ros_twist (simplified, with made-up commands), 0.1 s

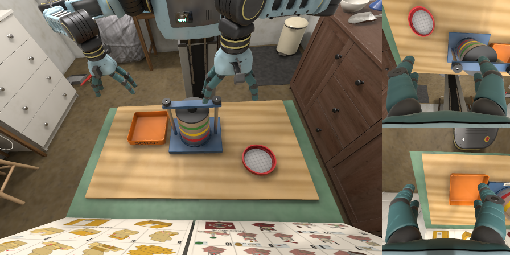R 365 -305 988, 0 0 -100, 0 100 0, 112, tips 19 -66 131, 19 66 131, -19 66 131, -19 -66 131. L 506 86 1061, 0 0 -100, 0 -100 0, 112, tips 19 66 131, 19 -66 131, -19 -66 131, -19 66 131. Base. Camera 862 13 1404, -59 -7 -81, 0 100 -9

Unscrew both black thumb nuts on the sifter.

right_twist: {linear: {x: 0.000, y: 0.000, z: 0.000}, angular: {x: 0.00, y: 0.00, z: 0.00}}
right_gripper: {position: 0.112}
right_thumb: {thumb_x: 0.000, thumb_y: 0.000, thumb_z: 0.000}
right_index: {index_x: 0.000, index_y: 0.000, index_z: 0.000}
right_middle: {middle_x: 0.000, middle_y: 0.000, middle_z: 0.000}
right_ring: {ring_x: 0.000, ring_y: 0.000, ring_z: 0.000}
left_twist: {linear: {x: 0.000, y: 0.000, z: 0.000}, angular: {x: 0.00, y: 0.00, z: 0.00}}
left_gripper: {position: 0.112}
left_thumb: {thumb_x: 0.000, thumb_y: 0.000, thumb_z: 0.000}
left_index: {index_x: 0.000, index_y: 0.000, index_z: 0.000}
left_middle: {middle_x: 0.000, middle_y: 0.000, middle_z: 0.000}
left_ring: {ring_x: 0.000, ring_y: 0.000, ring_z: 0.000}
cmd_vel: {linear: {x: 0.030, y: 0.009}, angular: {z: -0.10}}
